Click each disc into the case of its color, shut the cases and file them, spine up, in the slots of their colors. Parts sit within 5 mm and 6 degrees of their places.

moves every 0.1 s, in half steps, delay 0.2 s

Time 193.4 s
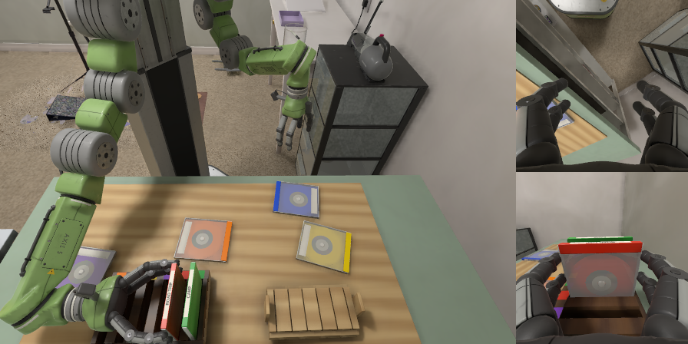C548 R463642288600500504504500400112t518434646i518562646m482562647r482434646e411607353 L537647420508599494561500579101t518559647i518442647m482441647r482559647e486608481

Rt500503501i500495501m500495501r500506502
Rt500499500i500501500m500501500r500499500
Rt500499500i500501500m500502500r500499500
Rt500499500i500502500m500502500r500499500
Rt500498500i500502500m500502500r500498500
Rt500495500i500507500m500505500r500495500
Ri500507500m500506500
Rm500505500r500498501
hold
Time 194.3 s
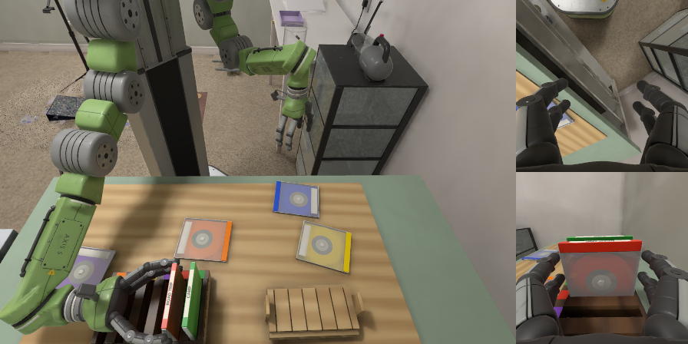C548 R463643288600500505505500400124t518429646i518569646m482568647r482429646e411607353 L537647420508599494561500579101t518559647i518442647m482441647r482559647e486608481

hold
Rt500501500
hold
R492498503
R484496502
R472490501
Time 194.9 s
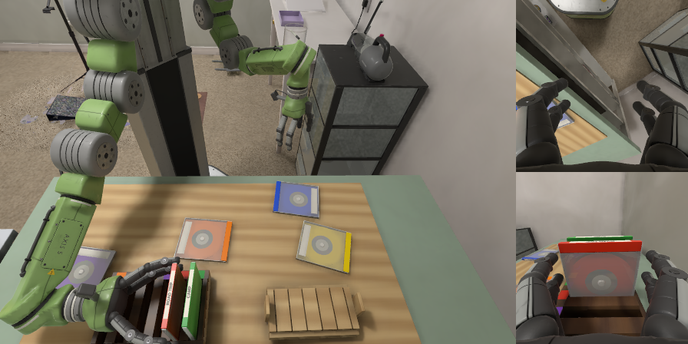C548 R463643288600500505505500400126t518428646i518572646m482572647r482428647e411607353 L537647420508599494561500579101t518559647i518442647m482441647r482559647e486608481

R463484504502500502500
R458470522511500511500
R455456544524502523500
R449454551533504533500
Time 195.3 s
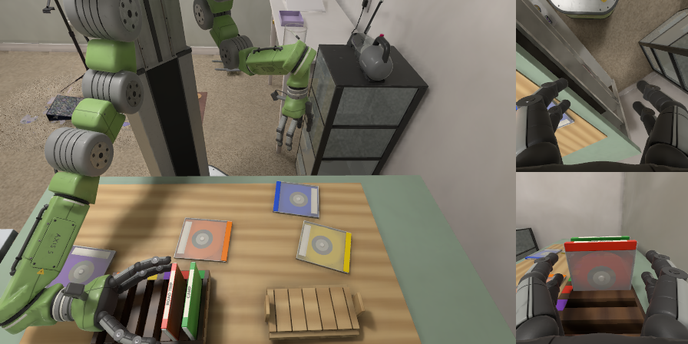C548 R457641289600502504504502400126t518428646i518572646m482572647r482428647e408605356 L536647420508599494561499579101t518559647i518442647m482441647r482559647e486608481

R443464545540506540500
R440478532542510542500
R441490524542512542500
R442496518542516542500
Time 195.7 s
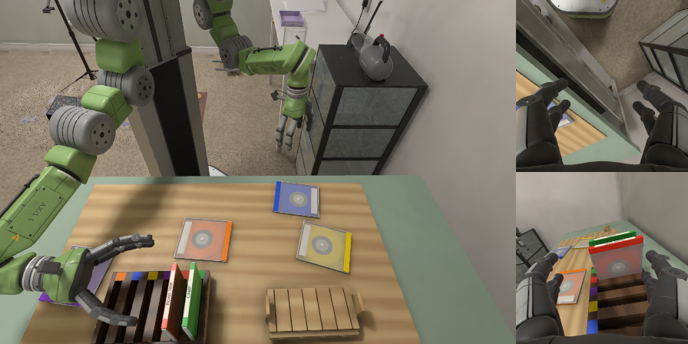C548 R445633298596526503496527404126t518428646i518572646m482572647r482428647e407599368 L537647420508599494561500579101t518559647i518442647m482441647r482559647e486608481

R444500516540520542500
R446502513536522544500
R448506513536524544500
R447510509534528544500
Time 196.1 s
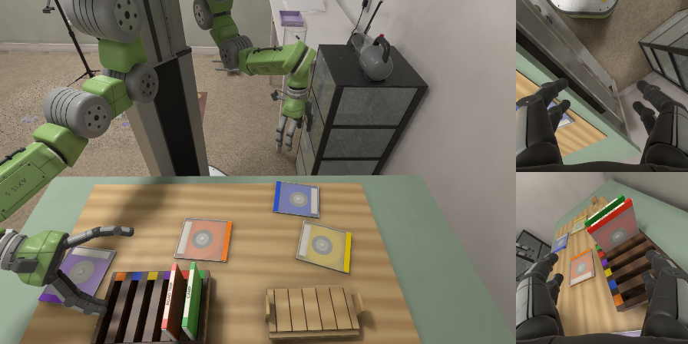C548 R433634301584554503471549418126t518428646i518572646m482572647r482428647e406591372 L536647420509599494561499579101t518559647i518442647m482441647r482559647e486608481

R449516507530532543500
R451518505526534543500
R451520503524536543500
R453522503522538542500
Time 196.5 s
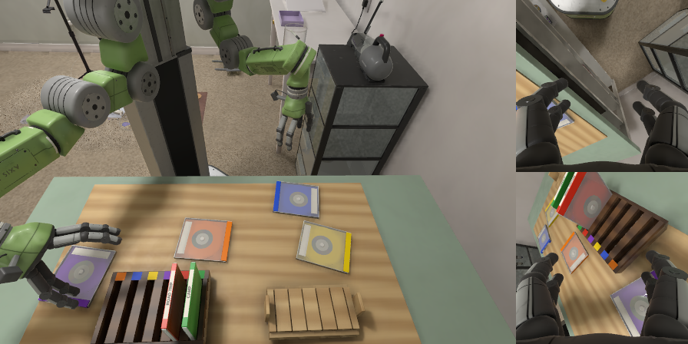C548 R421638302564577502439552441126t518428646i518572646m482572647r482428647e407588374 L536647420508599494561499579101t518559647i518442647m482441647r482559647e486608481

R455526504520540542500
R456530500516542542500
R458534500512542541500
R462540500508542541500
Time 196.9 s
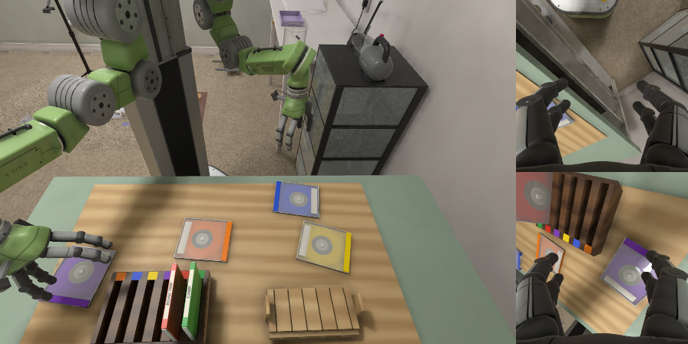C548 R410644302538593501412536471126t518428646i518572646m482572647r482428647e410590375 L536647420508599494561499579101t518559647i518442647m482441647r482559647e486608481

R468544501506542541500
R478544500503536534500
R488538501499526526500
R496524502498514516500
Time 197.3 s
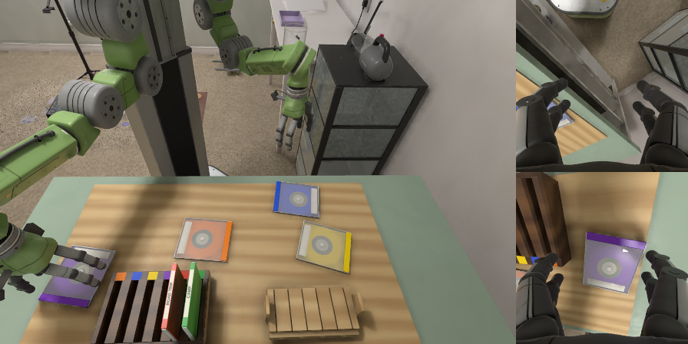C548 R401653302509600500400509502126t518428646i518572646m482572647r482428647e413594377 L536647420508599494561499579101t518559647i518442647m482441647r482559647e486608481

hold
R500498502
hold
hold
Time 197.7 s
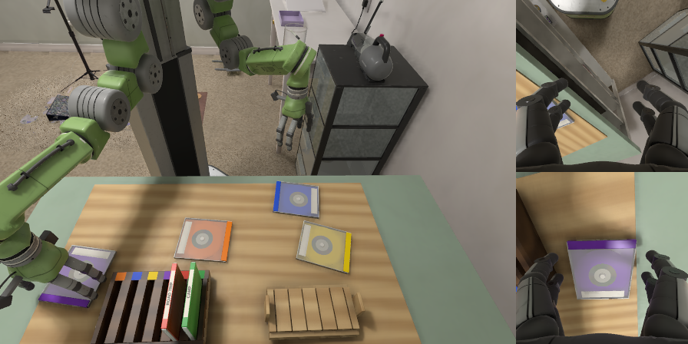C548 R400657301500600499401500511126t518428646i518572646m482572647r482428647e414596378 L537647420508599494561500579101t518559647i518442647m482441647r482559647e486608481

hold
R500498504
hold
R500498504
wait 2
R500514502502502498500
R500528504
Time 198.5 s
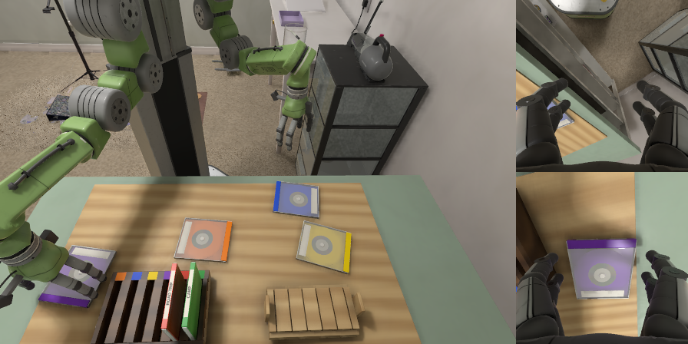C548 R400657302500600499401500511126t518428646i518572646m482572647r482428647e414596378 L537647420508599494561500579101t518559647i518442647m482441647r482559647e486608481

R500530504
R500522502
R500514502
R500508502t500503500i500496500m500498500r500503500
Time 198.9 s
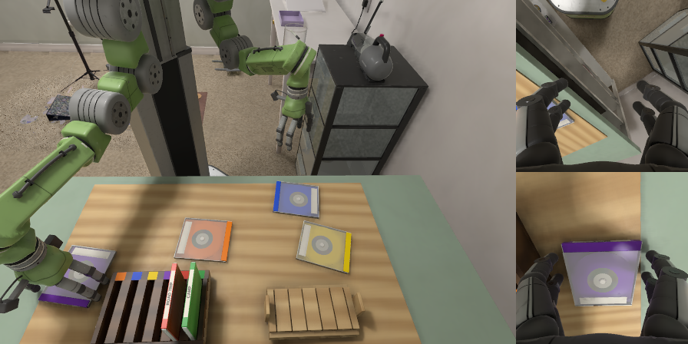C548 R400663302501600501401500512126t518428646i518572646m482572647r482428647e414598377 L537647420508599494561499579101t518559647i518442647m482441647r482559647e486608481

Rt500509500i500490500m500492500r500508500
R500504504t500513500i500487500m500488500r500512500
Ri500498500m500487500r500512500
Rt500501502i500494502m500496502r500505502
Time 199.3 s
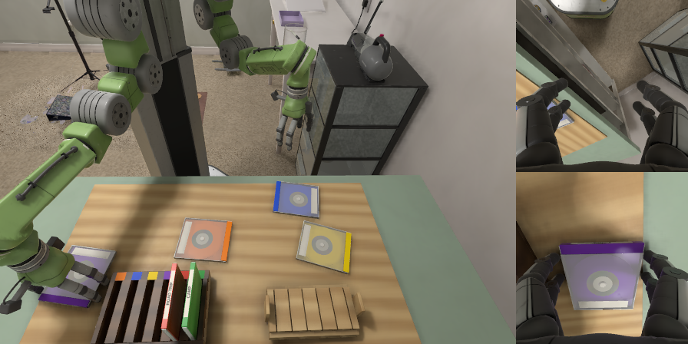C548 R400664302501600500401501512114t518434646i518564646m482567646r482433646e414598377 L537647420508599494561500579101t518559647i518442647m482441647r482559647e486608481

Rt500505503i500486504m500491504r500510504
Ri500483503m500489504r500511504
Rt500510501i500481502m500485502r500516502
R502506502t500512502i500481502m500485502r500518502
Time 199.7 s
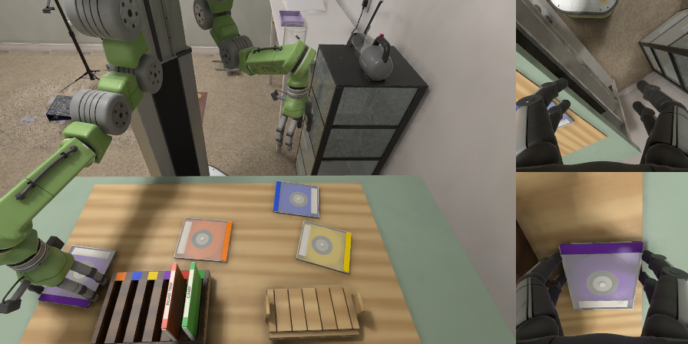C548 R400664302501600500401501512112t518435647i518563647m482564648r482435647e414598377 L537647420508599494561500579101t518559647i518442647m482441647r482559647e486608481

R502500502t500513502i500480502m500483502r500520502
R502490502i500479502r500520503
R502474502m500482503
R502458502500498498500
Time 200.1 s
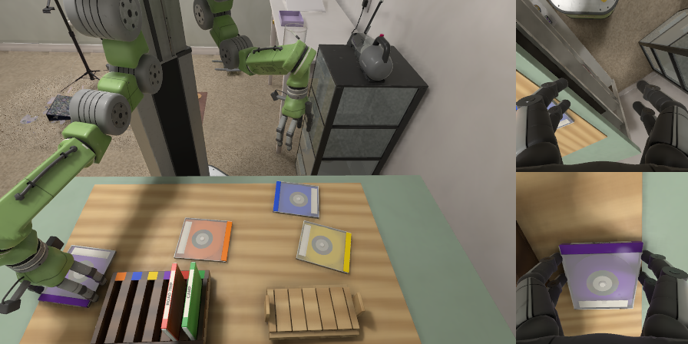C548 R400663302501600501401501512111t518436647i518563647m482564647r482436647e414598377 L536647420509599494561499579101t518559647i518442647m482441647r482559647e486608481

R504446498497488488500
R509438491496476476500
R515436487493466467500
R525440490492460461500
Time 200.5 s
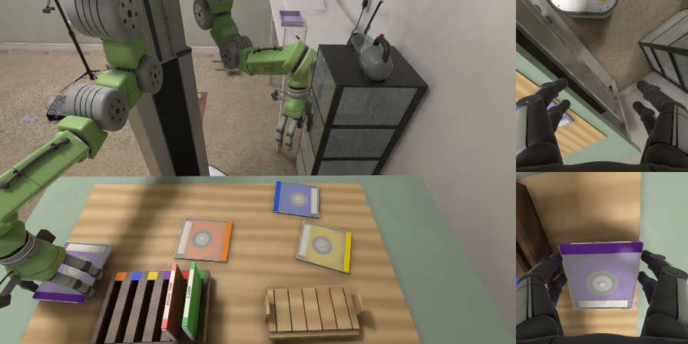C548 R402653301510600499400510503111t518436647i518563647m482563648r482436647e413593376 L537647420508599494561500579101t518559647i518442647m482441647r482559647e486608481

R533444493490458459500
R537448496488458459500
R540452498484460458500
R540456498482462458500
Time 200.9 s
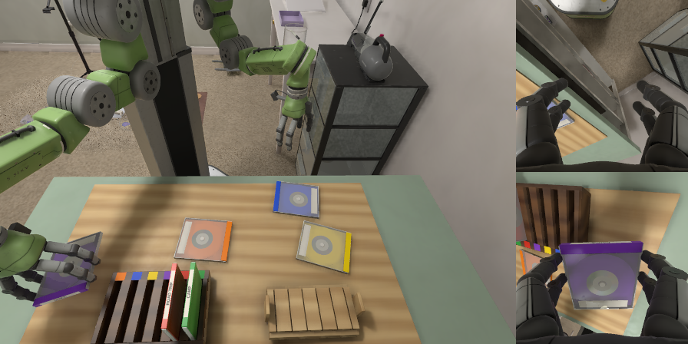C548 R408642298534594499409533476111t518436647i518563647m482563648r482436647e410588373 L536647420508599494561499579101t518559647i518442647m482441647r482559647e486608481

R542458498478462458500
R545462496476464459500
R547466497472466459500
R549470497470470457500
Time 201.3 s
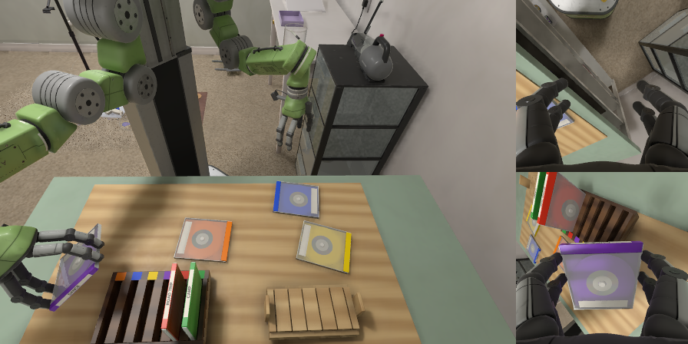C548 R419632297564577500437552443111t518436647i518563647m482563648r482436647e406584370 L536647420508599494561500579101t518559647i518442647m482441647r482559647e486608481

R549474497468472457500
R549476495466474458500
R551480493464478458500
R553484491462480458500
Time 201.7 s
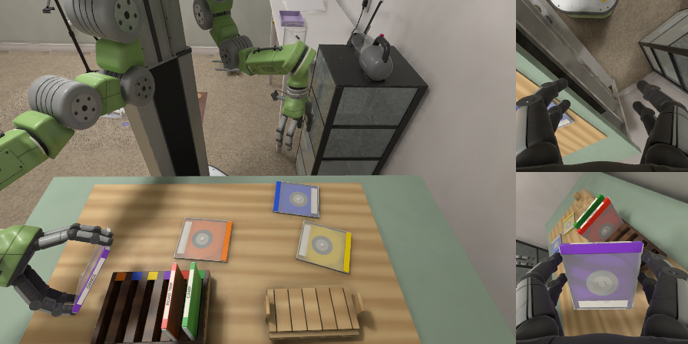C548 R430626296584554501468551420111t518436647i518563647m482563648r482436647e405587367 L537647420508599494561500579101t518559647i518442647m482441647r482559647e486608481

R555490491462482458500
R556496487460486458500
R558508484460490458500
R558518480460492460500i500478502m500484502
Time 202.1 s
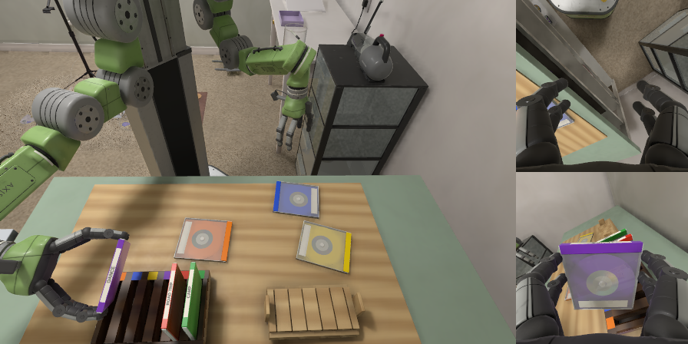C548 R443623293597526502493531405111t518436647i518563647m482563648r482436647e406593364 L537647420508599494561500579101t518559647i518442647m482441647r482559647e486608481

R550526479467494467500
R540530480476496476500
R521520488487500487500
R506506499
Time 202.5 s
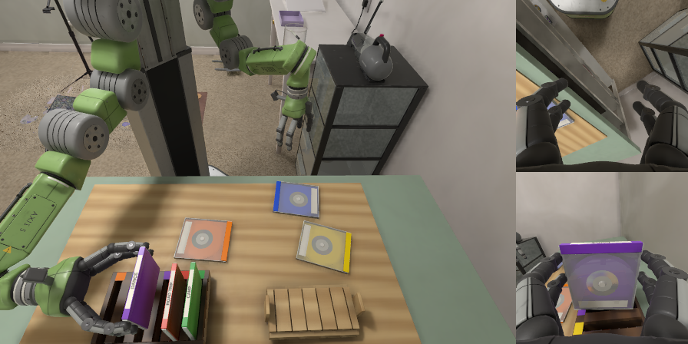C548 R454628288600502504504508400111t518436647i518563647m482563647r482436647e408600356 L537647420508599494561500579101t518559647i518442647m482441647r482559647e486608481

hold
hold
Re501542510
hold
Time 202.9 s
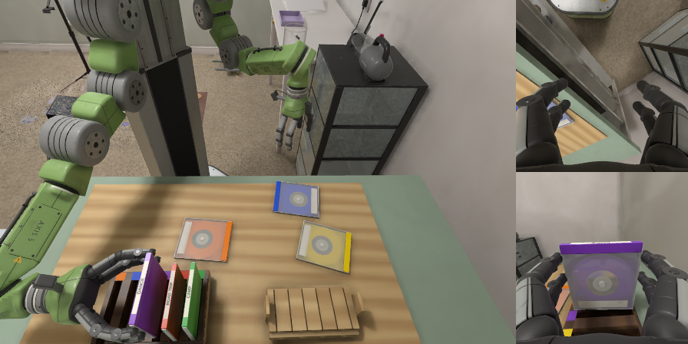C548 R454629288600500503503505400111t518436647i518563647m482563647r482436647e408601356 L536647420508599494561500579101t518559647i518442647m482441647r482559647e486608482

R500498500
R500498500
Re501538506
Re503540508
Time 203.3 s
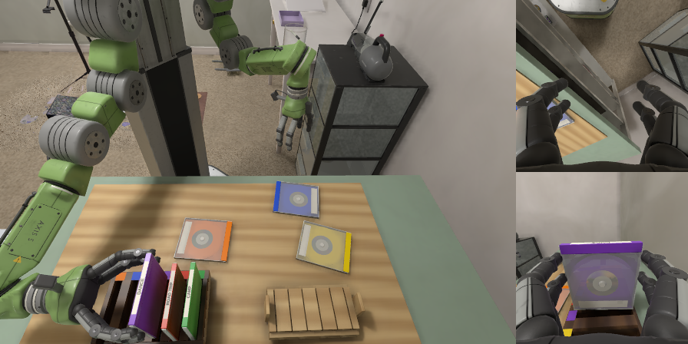C548 R455629287600500503503506400111t518436647i518563647m482563647r482436647e408601356 L537647420508599494561499579101t518559647i518442647m482441647r482559647e486608481

Re501540508
Re501540508
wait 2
R498510504500498500500
R497520506500496500500e497512488 Le500498500
R500520504e499516492 Le500496500
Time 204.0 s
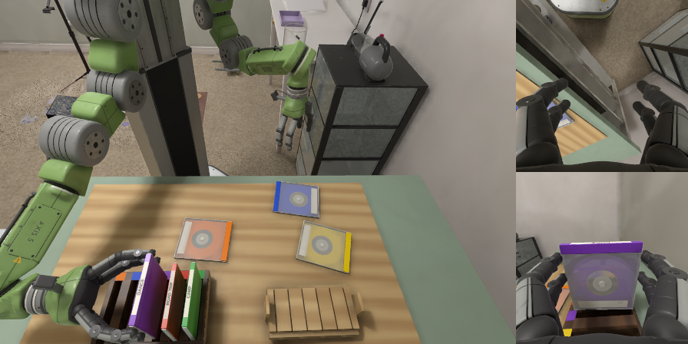C548 R454630287600500504504506400111t518436647i518563647m482563647r482436647e408601355 L537647420508599494561500579101t518559647i518442647m482441647r482559647e486608481

R500514502
R500508500
R500504498
R500508500498500500500
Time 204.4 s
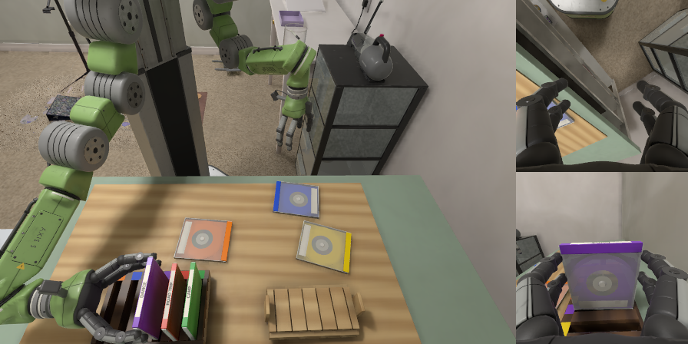C548 R454633287600500505505506400111t518436647i518563647m482563647r482436647e407603354 L537647420509599494561499579101t518559647i518442647m482441647r482559647e486607482

R500512504496500500500
R499518508494500499500
R499524512492500499500
R499526510
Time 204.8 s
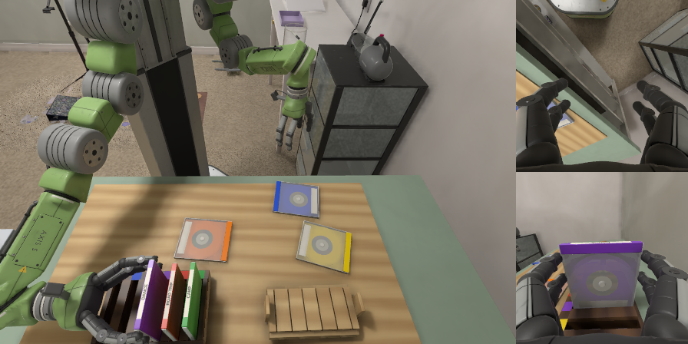C548 R454636287600500505505503400111t518436647i518563647m482563647r482436647e407604353 L537647420508599494561500579101t518559647i518442647m482441647r482559647e486607482

R499524506
R500514502r500521503
R500508502
hold
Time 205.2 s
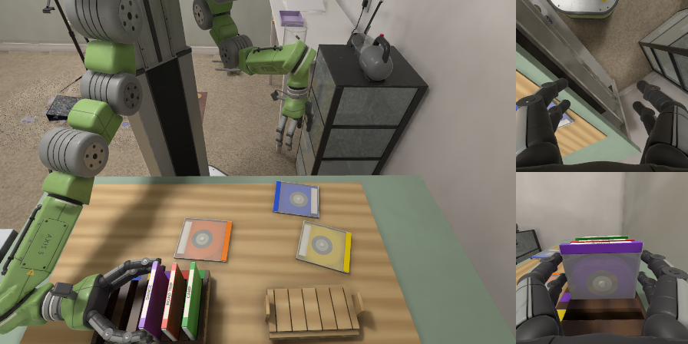C548 R454642288600499505505501400111t518436647i518563647m482563647r482436647e407606352 L537647420508599494561500579101t518559647i518442647m482441647r482559647e486607482

hold
Rt500509501i500483502m500488502r500515502
Rt500503501i500494501m500496501r500505501
Rt500499500i500501500m500501500r500499500
Rt500499500i500501500m500501500r500499500
Rt500498500i500502500m500502500r500498500
Rt500498500i500502500m500502500r500498500
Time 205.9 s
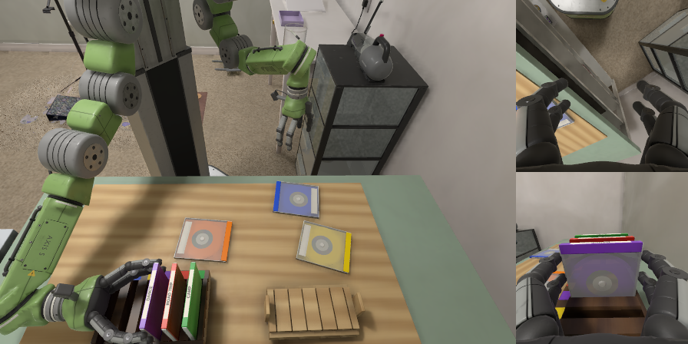C548 R454642288600500505505501400117t518433647i518565647m482566647r482433647e407606352 L537647420508599494561500579101t518559647i518442647m482441647r482559647e486607482

Rt500495500i500506500m500505500r500495500
Ri500506500
Rm500503500
Rm500502500
hold
R492498501
R484496502
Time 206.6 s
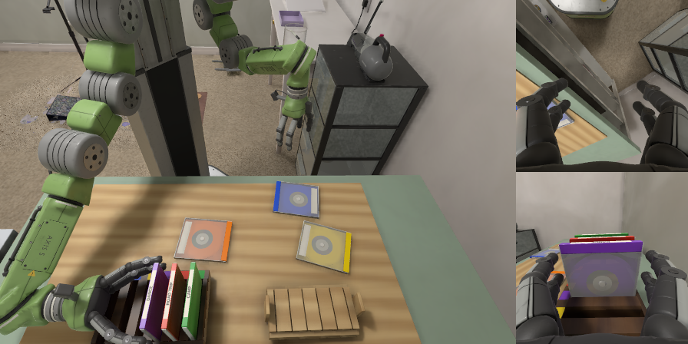C548 R454642288600500505505501400126t518428647i518572646m482572647r482428647e407606352 L537647420508599494561500579101t518559647i518442647m482441647r482559647e486607482

R472492501
R466482503498502502500
R469456511497504510500
R479430524496506518500
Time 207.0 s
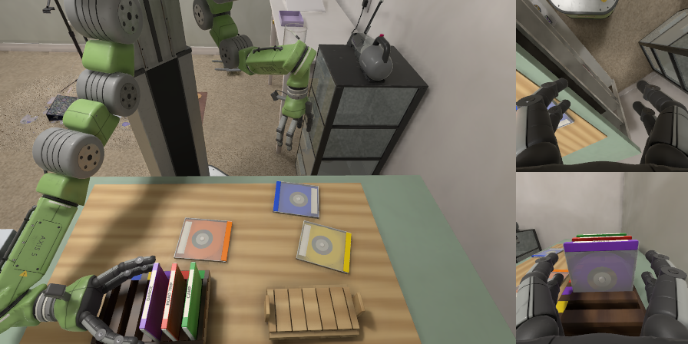C548 R449641288600500504504501400126t518428647i518572647m482572647r482428647e404605351 L536647420508599494561499579101t518559647i518442647m482441647r482559647e486607482

R502412536499506530500
R526406541502508540500
R550420539506508545500
R571442535508508545500
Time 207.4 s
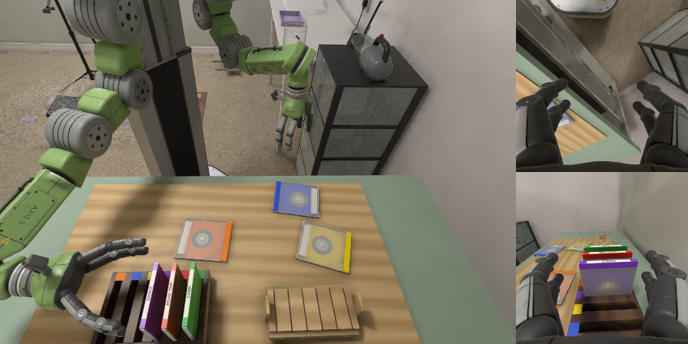C548 R449625294598522499499500400126t518428647i518572647m482572647r482428647e408600368 L536647420509599494561499579101t518559647i518442647m482441647r482559647e486607482

R586464529512508545500
R594478526512508545500
R600492524512508545500
R604500523512510545500
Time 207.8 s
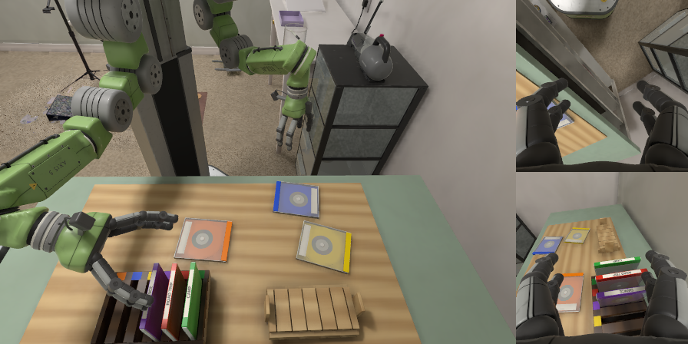C548 R466617300584554496491506401126t518428647i518572647m482572647r482428647e418595379 L537647420509599494561499579101t518559647i518442647m482441647r482559647e486607481

R608508521512512545500
R606512521512512545500
R607520519511514547500
R605526517509514547500
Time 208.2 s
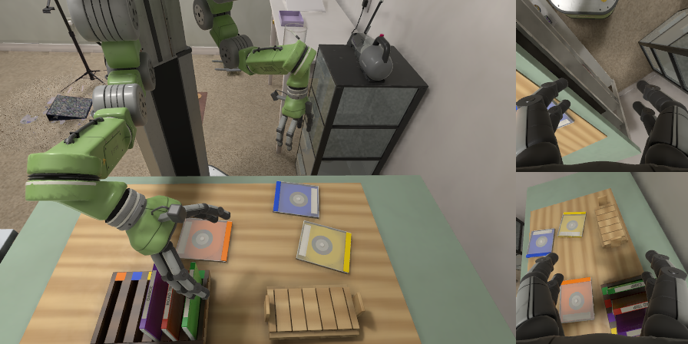C548 R488620304561579496480510403126t518428647i518572647m482572647r482429647e430593377 L537647420509599494561499579101t518559647i518442647m482441647r482559647e486607482

R603534516507514547500
R599540516508514545500
R591548515506516545500
R581552516504516545500
